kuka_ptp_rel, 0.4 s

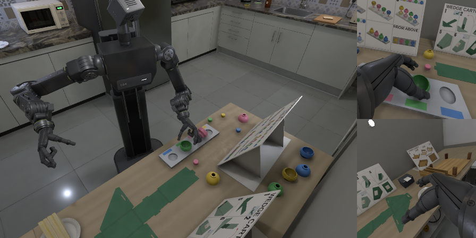R joints -31 73 38 123 56 -42 96, 506 -388 232, 59 60 -53, 71 -70 0, 81, tips 13 -11 103, 20 89 104, 5 90 105, -8 34 56, -18 33 50. L joints 6 20 -25 127 -6 -72 95, 510 117 61, 51 -55 -66, -73 -69 1, 69, tips 13 2 105, 21 -80 106, 5 -80 105, -8 -34 49, -18 -33 44. Torso joints 710. Base. Camera 1115 -247 796, -68 35 -65, 46 89 0

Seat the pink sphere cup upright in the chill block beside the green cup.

R: PTP_REL {A1 -0.03, A2 -0.04, A3 0.04, A4 -0.08, A5 0.12, A6 0.05, A7 -0.14}
L: PTP_REL {A1 1.43, A2 15.85, A3 8.14, A4 -4.56, A5 30.47, A6 17.60, A7 -10.68}
L: GRIP(76.9)
L: SET_thumb({thumb_x -0.5, thumb_y 1.0, thumb_z 0.0})
L: SET_index({index_x -0.9, index_y -0.5, index_z 0.0})
L: SET_middle({middle_x 0.0, middle_y -0.9, middle_z 0.0})
L: SET_ring({ring_x 0.0, ring_y 0.2, ring_z 3.2})
L: SET_little({little_x 0.6, little_y 0.1, little_z 3.2})
